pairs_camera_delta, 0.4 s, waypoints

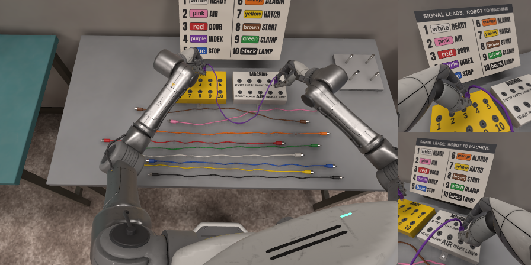R 301 -195 1073, -47 35 81, 1 -92 40, 1, tips 16 38 134, 17 61 136, 7 49 67, -11 47 60. L 14 -247 1096, 48 36 80, -2 92 -40, 0, tips 17 -39 135, 17 -62 136, 7 -49 68, -11 -46 60. Base. Camera 1040, 0 -40 -92

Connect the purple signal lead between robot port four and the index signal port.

R: position x=+3 y=+4 z=+31 rotation rx=+0.4 ry=-6.8 rz=+3.2 grip=-1 thumb thumb_x=+4 thumb_y=+28 thumb_z=-12 index index_x=+6 index_y=-29 index_z=-13 middle middle_x=+0 middle_y=+0 middle_z=+0 ring ring_x=+0 ring_y=-1 ring_z=+0 | L: position x=+28 y=+1 z=+33 rotation rx=+0.4 ry=+6.1 rz=-3.3 grip=-1 thumb thumb_x=+4 thumb_y=-29 thumb_z=-13 index index_x=+6 index_y=+29 index_z=-14 middle middle_x=+0 middle_y=+0 middle_z=+0 ring ring_x=+0 ring_y=+1 ring_z=+1 | base forward=+0 left=+0 turn_left=+0.0
